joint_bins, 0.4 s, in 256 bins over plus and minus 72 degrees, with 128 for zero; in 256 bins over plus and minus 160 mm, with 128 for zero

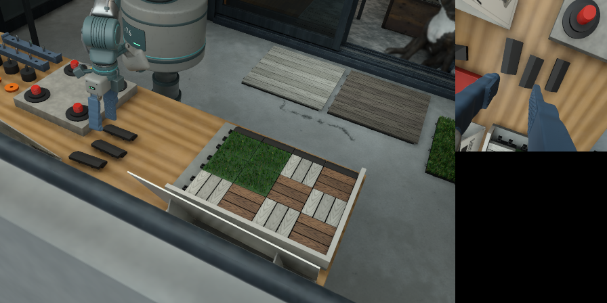R joints -41 54 70 -1 52 -71, 563 455 132, 5 2 -100, -92 -38 -6, 53. Torso joints 282. Base. Camera 1047 1315 919, -55 -47 -68, -71 70 8

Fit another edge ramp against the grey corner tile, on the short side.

138 145 105 130 139 116 149 128 128 128 128
